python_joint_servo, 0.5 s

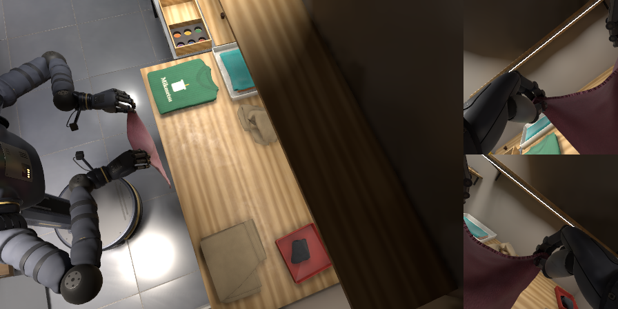R joints 114 46 -119 142 10 -77 108, 510 -107 1159, 64 13 -76, 75 13 65, 0, tips 16 45 122, 23 56 126, 5 55 124, -13 51 122, -27 53 109. L joints 51 45 -54 140 6 -76 62, 516 96 1155, 64 -17 -75, -73 19 -66, 0, tips 17 -47 121, 22 -57 125, 3 -56 124, -13 -52 122, -27 -54 109. Torso joints 756. Base. Camera 632 -485 2136, 18 27 -95, 93 -37 7
right.servo_j([1.983, 0.809, -2.085, 2.470, 0.167, -1.340, 1.891])
right.gripper.move(0.000)
right.move_thumb(0.016, 0.045, 0.122)
right.move_index(0.023, 0.056, 0.126)
right.move_middle(0.005, 0.055, 0.124)
right.move_ring(-0.013, 0.051, 0.122)
right.move_little(-0.027, 0.053, 0.109)
left.servo_j([0.893, 0.777, -0.946, 2.442, 0.105, -1.334, 1.079])
left.gripper.move(0.000)
left.move_thumb(0.017, -0.047, 0.121)
left.move_index(0.022, -0.057, 0.125)
left.move_middle(0.003, -0.056, 0.124)
left.move_ring(-0.013, -0.052, 0.122)
left.move_little(-0.027, -0.054, 0.109)
torso.move(0.756)
base.move(0.000, 0.000, 0.000)

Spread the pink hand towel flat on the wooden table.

right.servo_j([1.879, 0.784, -2.116, 2.422, 0.132, -1.328, 1.896])
right.move_thumb(0.021, 0.078, 0.101)
right.move_index(0.019, 0.034, 0.115)
right.move_middle(0.005, 0.046, 0.120)
left.servo_j([0.800, 0.790, -1.016, 2.384, 0.040, -1.277, 1.112])
left.move_thumb(0.021, -0.079, 0.101)
left.move_index(0.020, -0.035, 0.114)
left.move_middle(0.005, -0.047, 0.119)
left.move_ring(-0.013, -0.051, 0.122)
